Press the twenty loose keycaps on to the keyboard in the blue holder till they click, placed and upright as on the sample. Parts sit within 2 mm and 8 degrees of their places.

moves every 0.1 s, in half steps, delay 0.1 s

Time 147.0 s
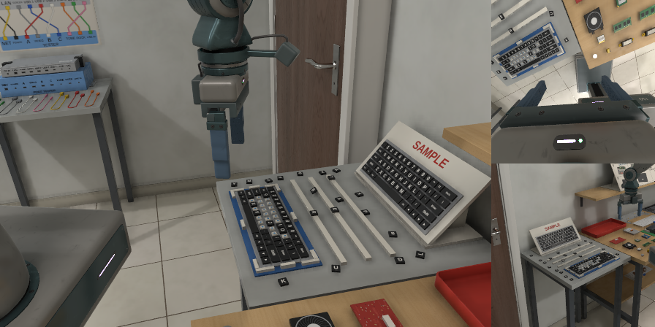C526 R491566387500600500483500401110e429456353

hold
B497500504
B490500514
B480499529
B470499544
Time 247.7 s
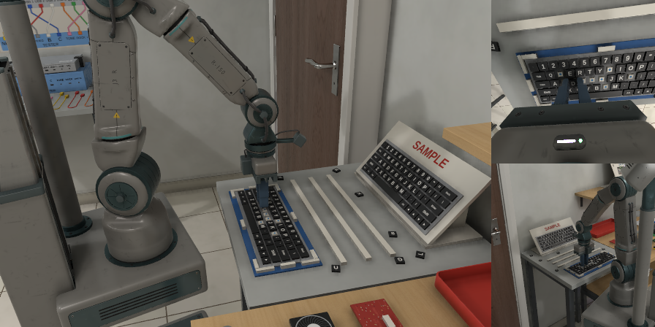C526 R504627453500600500516500401015e443506442

R500500500500498500506
hold
R500494500
R498488499500500500486
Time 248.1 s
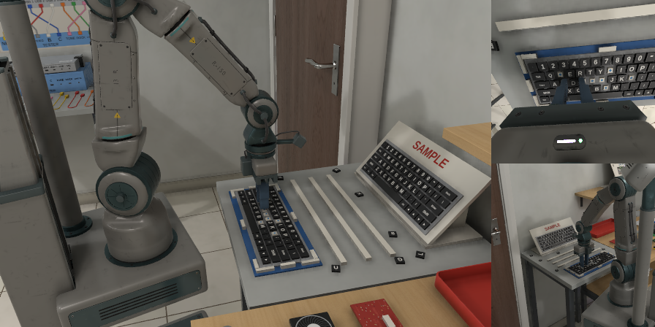C526 R504627453500600500517500401021e443506442

R498490499
hold
R500512500
R500520500
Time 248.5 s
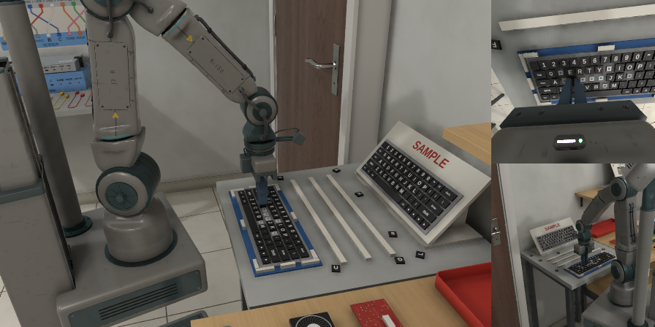C526 R504626453500600500517500401005e442506442

R500518500
hold
hold
R500498500
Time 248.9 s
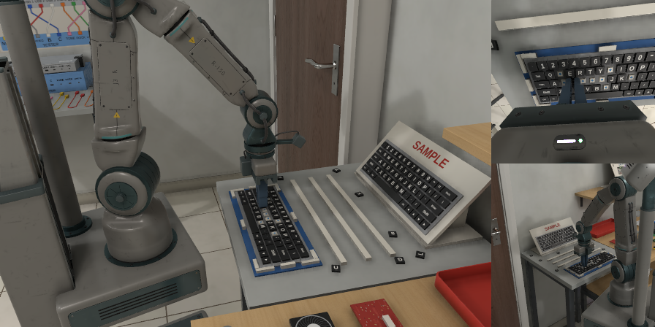C526 R504627453500600500517500401005e443506442

R504484501500500500521
R528474505
R558472510500498500500
R594478515500494500500
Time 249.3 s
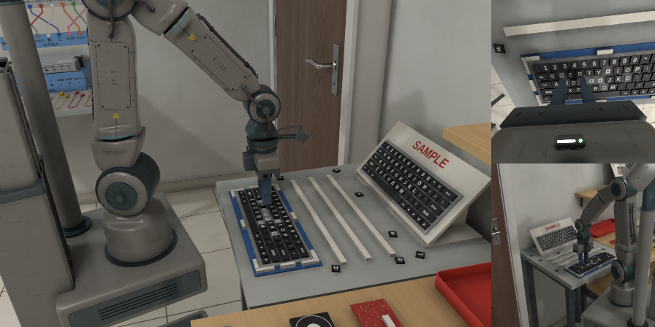C526 R509623453500600500518500402026e444507442

R613484519500492500500
R625490523500492500500
R627496524500494500500
R625500523501492498500e604536497
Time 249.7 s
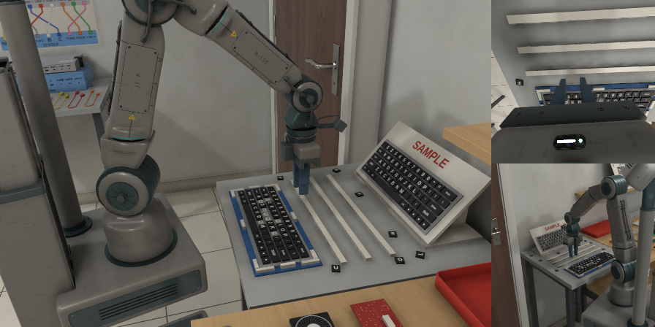C526 R533621458499600500523500403026e464511442

R623504522501492498500e602542497
R619510521501494498500
R609516520501494498500
R580520513
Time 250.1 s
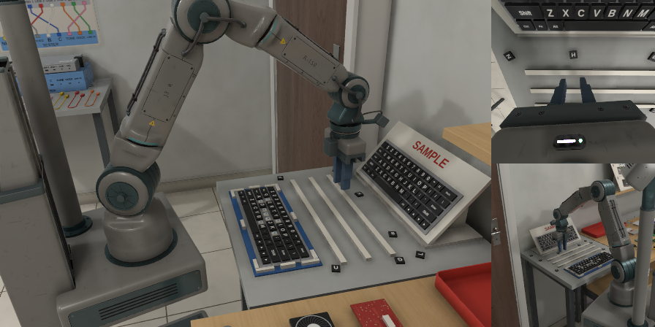C526 R555622461499600500527500404026e479518442

R548520507500496500500
R520512504
hold
hold
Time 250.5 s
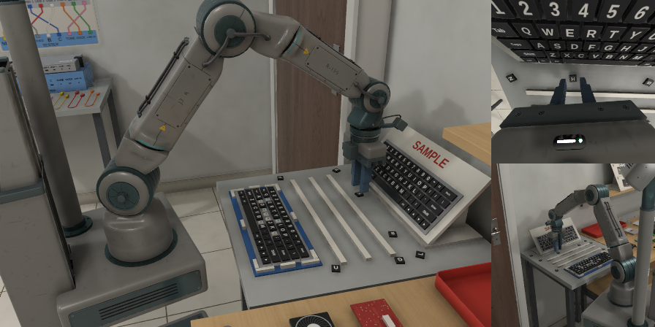C526 R564626463499600500529500404026e490524443

R500500500
hold
hold
hold
R500512500501502498500
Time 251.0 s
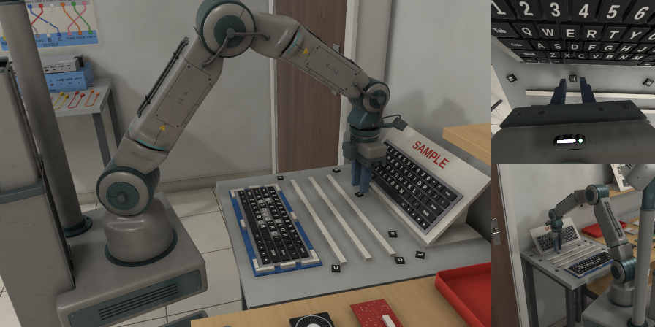C526 R564626463499600500529500404026e490524443

R500522500
R500524500
R500516500
hold
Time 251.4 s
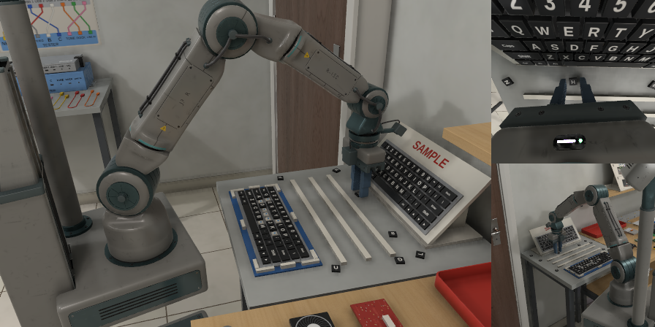C526 R564630463500600500528500404026e491525443

hold
hold
R500500500500500500486
hold
hold
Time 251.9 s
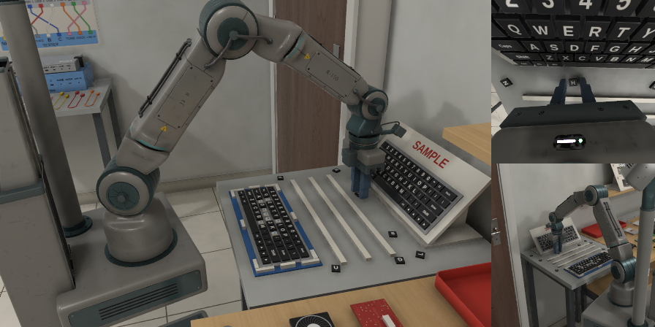C526 R564630463500600500528500404024e491525443

hold
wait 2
R500486500
R494470498
R472462489500502500500
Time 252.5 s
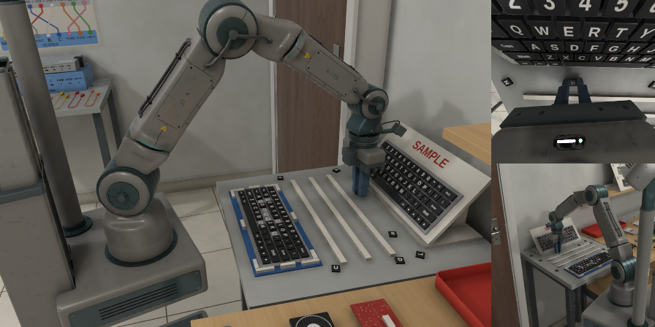C526 R564627463500600500528500404015e490524443

R445466476500504500500
R413472462500506500500
R391478453499506502500
R380486447499506502500
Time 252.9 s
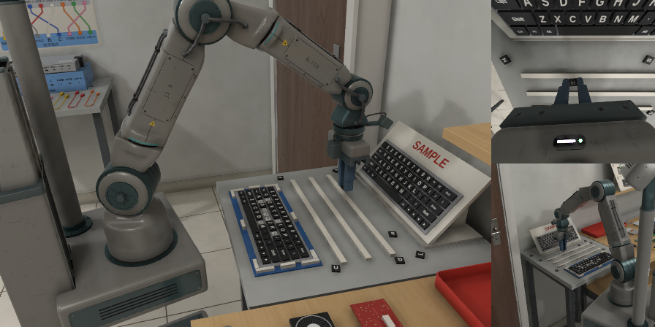C526 R548621456500600500525500403015e475515441

R380494447499506502500
R378502447499508502500
R380508447499508502500
R386516449499506502500
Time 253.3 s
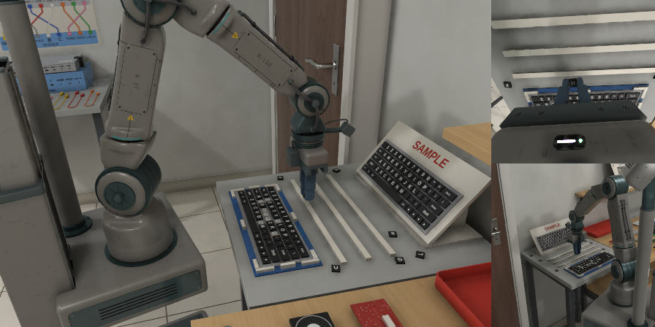C526 R523621446500600500520500402015e454508440

R399520455499506502500
R424522467
R454522481
R480516491500502500500
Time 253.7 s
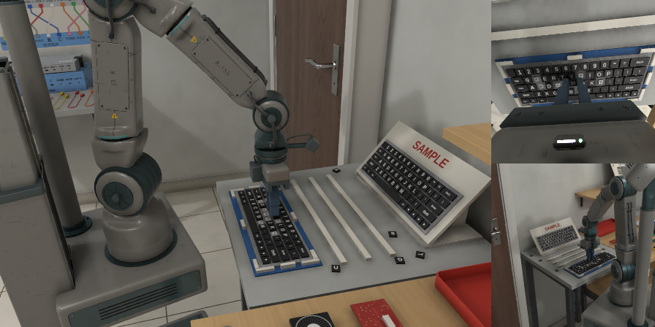C526 R507626439500600500517500402015e444506440

hold
R498498499500500500500
R500498500
hold
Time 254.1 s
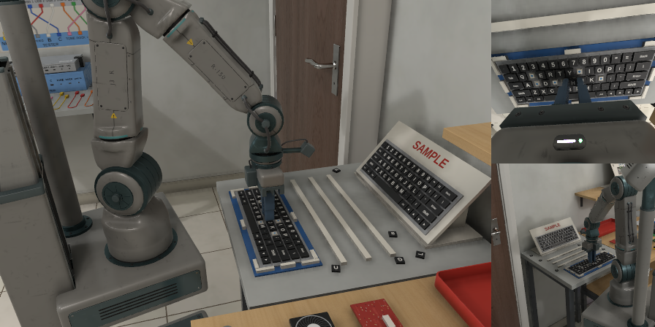C526 R506626438500600500517500401015e443506440

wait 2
R502504501
R502506501
R502506501
R500502500500500500510
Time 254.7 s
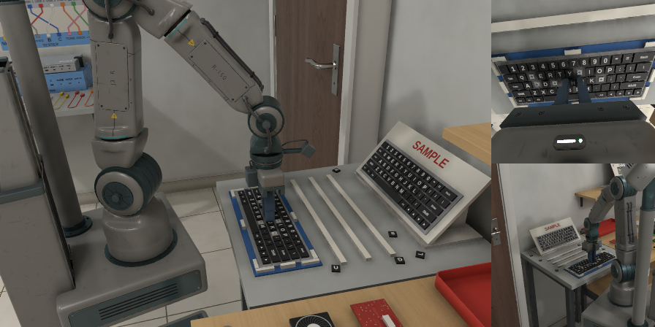C526 R507627439500600500517500401015e444506440

R500500500500500500506
R500500500
hold
hold
R500494500
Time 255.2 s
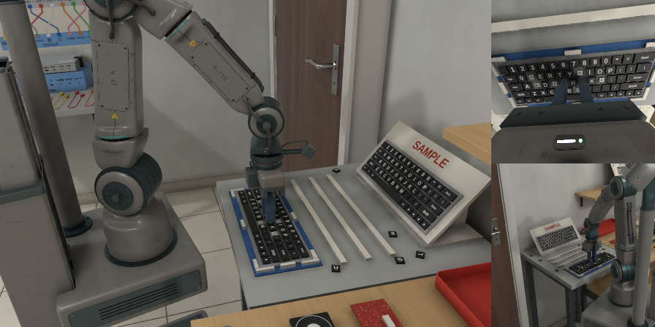C526 R507627439500600500517500401021e444506440

R500488500500500500486
hold
R500498500
R500512500
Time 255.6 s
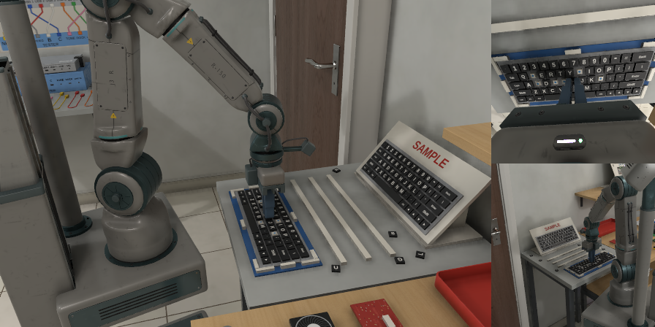C526 R507626439500600500517500401005e443506440

R500520500
R500518500
hold
hold
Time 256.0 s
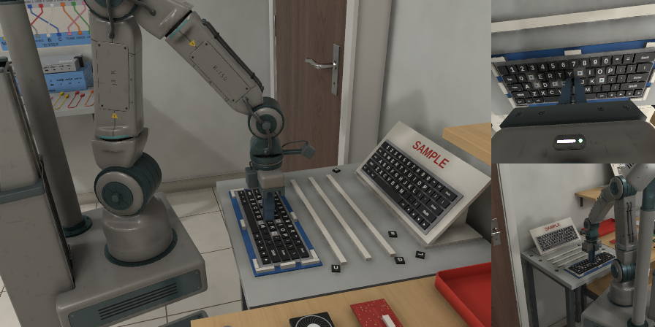C526 R507627439500600500517500401005e445506440

R500498500
R503484497500496500521
R516472476500480500500
R533470448500458500500
R556478417500434500500
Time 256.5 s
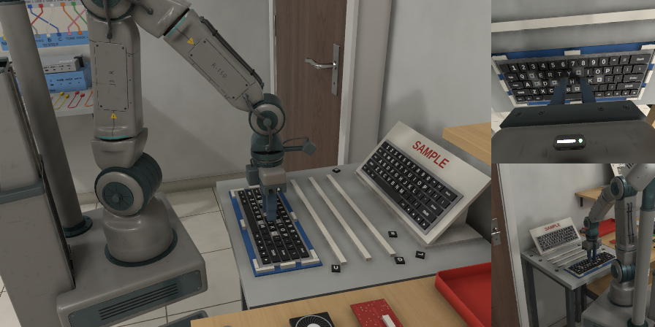C526 R508624437500600500522500402026e443506440

R570484398500416500500
R578492388500408500500
R576500388500406500500
R572510393498410499500e573526443
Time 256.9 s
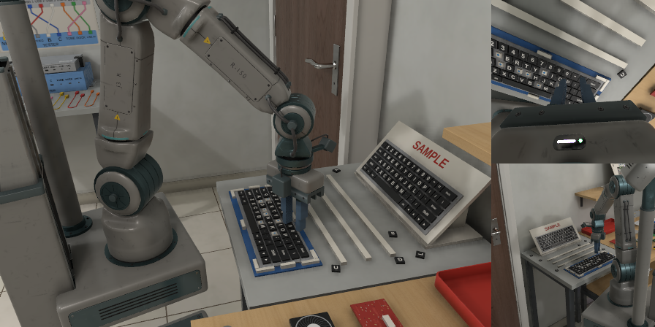C526 R523621415499600501574501433026e458509432

R566516404499418497500
R550520428499440497500
R531520455500462500500
R514514481498482499500
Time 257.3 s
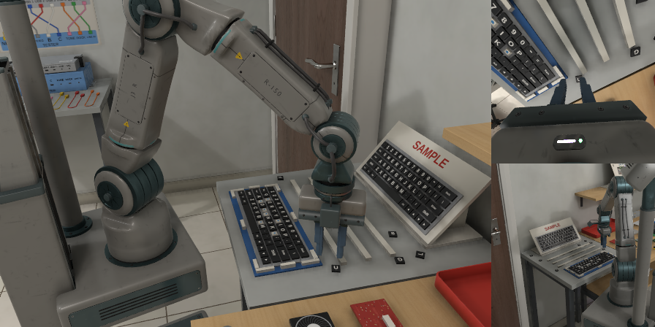C526 R534624398500600501597501477026e468514422

hold
hold
hold
hold
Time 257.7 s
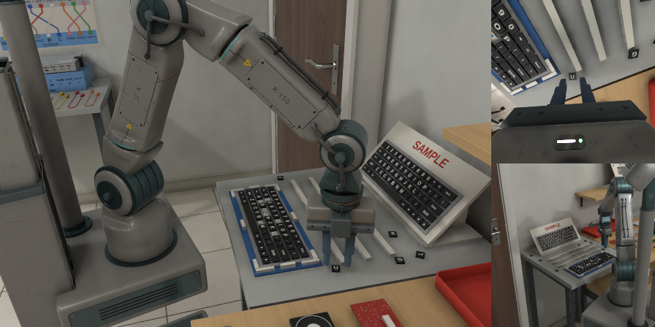C526 R535626396500600500598500482026e469515422

hold
hold
R497514501
R497526501502498501500
R497526501
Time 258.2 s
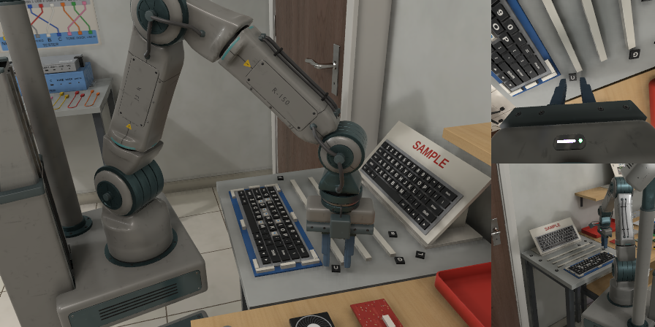C526 R535628396500600500598500482026e470515421

R500516500
hold
R500502500
hold
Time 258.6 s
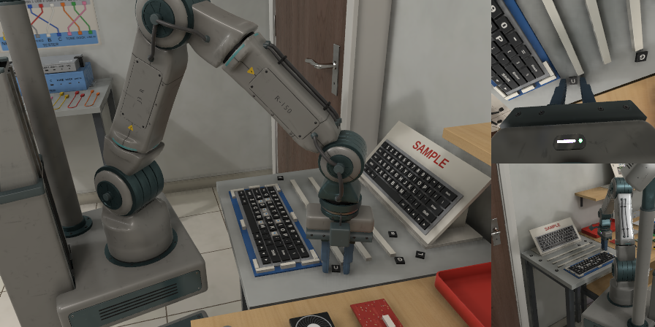C526 R535630396499600501598501483026e471516421

R500500500500500500486
R500500500
hold
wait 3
R500484500
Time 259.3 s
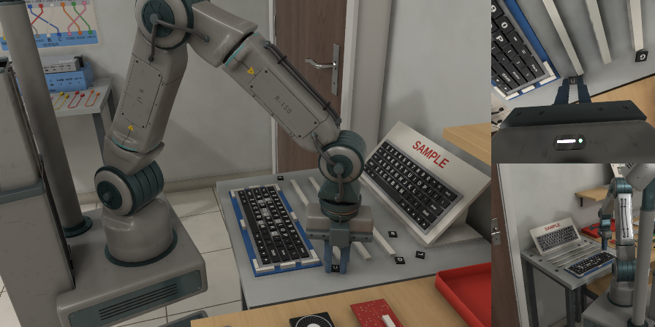C526 R535630396499600501598501483015e471516421

R499470504500504500500
R486462523498522499500
R470464549500542500500
R452470577500566500500
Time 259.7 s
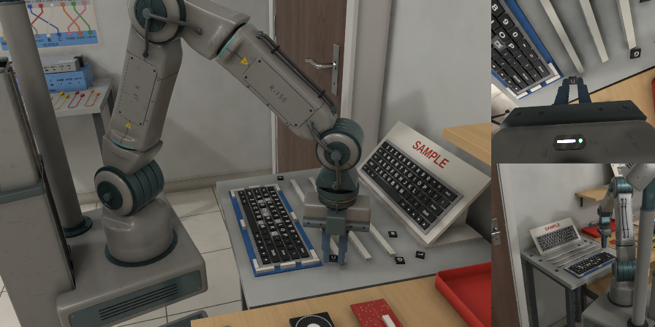C526 R533625399500600500596500473015e468514423

R441480594500584500500
R436492603499592502500
R433502605501594503500
R437512600502590501500
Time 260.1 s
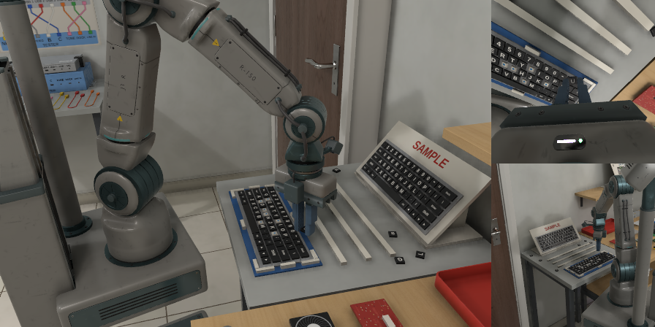C526 R520621421500600500560500420015e452508436

R444520589502582501500
R460524567502560501500
R475522540502538501500
R488514517
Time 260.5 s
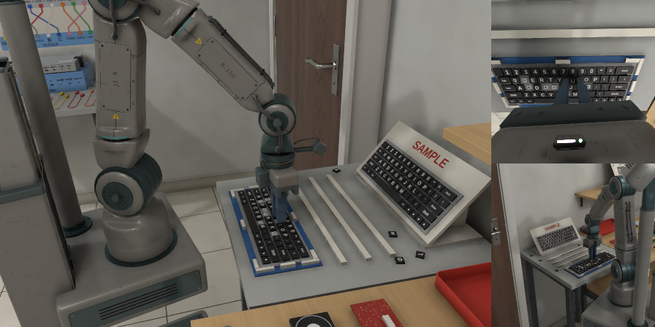C526 R511626435500600500520500402015e447507439

R496506507500506500500
hold
hold
hold
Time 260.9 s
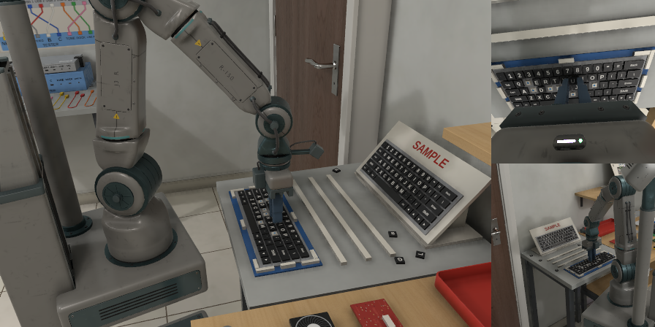C526 R510626436500600500517500401015e447507439

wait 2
R501502498
R501506498
hold
R500502500500500500510
R500500500500500500506
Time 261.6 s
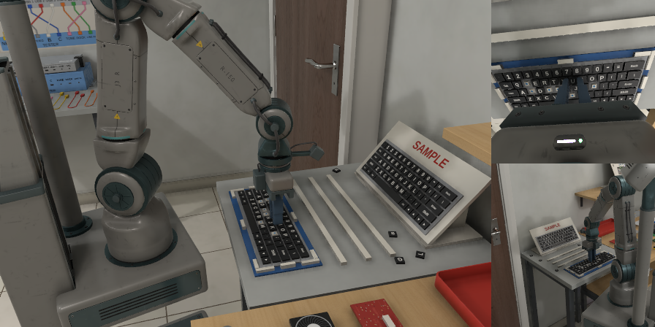C526 R511627436500600500517500401018e448507439

R502498501
R504494499
R508488501
hold
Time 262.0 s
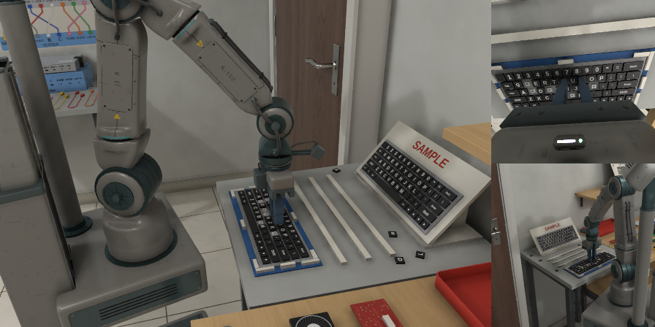C526 R511626436500600500517500401021e447507439

R504496501
hold
R500500500500500500486
hold
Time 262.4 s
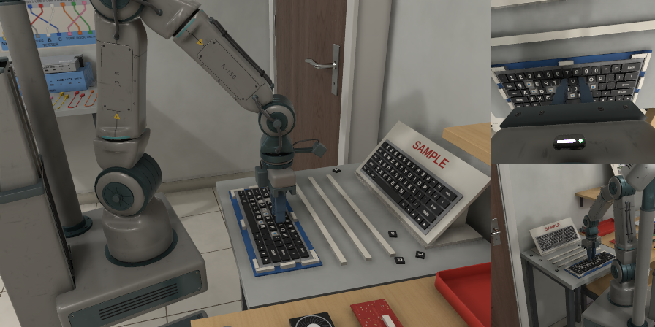C526 R512625436500600500517500401004e447507439

hold
hold
R500506500
R500516500
R500520500
